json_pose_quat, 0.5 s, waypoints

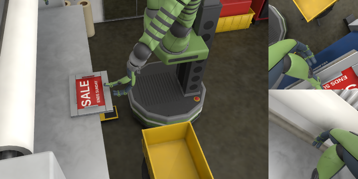R 660 81 1181, 0 0 -100, 100 0 0, 118, tips 15 -28 141, 23 110 144, 6 110 144. L 487 516 946, 89 -3 -46, 46 -2 89, 62, tips 15 -2 145, 23 -79 143, 6 -79 144. Camera 549 1367 1930, -13 -64 -76, -98 21 -1
{"right": {"position": [0.660, 0.081, 1.181], "rotation": [0.000, 0.707, 0.707, -0.001], "gripper": 0.118, "thumb": [0.015, -0.028, 0.141], "index": [0.023, 0.110, 0.144], "middle": [0.006, 0.110, 0.144]}, "left": {"position": [0.487, 0.516, 0.946], "rotation": [0.375, 0.614, 0.593, 0.361], "gripper": 0.062, "thumb": [0.015, -0.002, 0.145], "index": [0.023, -0.079, 0.143], "middle": [0.006, -0.079, 0.144]}}

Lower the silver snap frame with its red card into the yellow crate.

{"right": {"rotation": [0.000, 0.707, 0.707, 0.000]}, "left": {"position": [0.527, 0.513, 0.942], "rotation": [0.375, 0.616, 0.592, 0.361], "gripper": 0.050, "thumb": [0.015, -0.008, 0.146], "index": [0.023, -0.072, 0.144], "middle": [0.006, -0.072, 0.144]}}
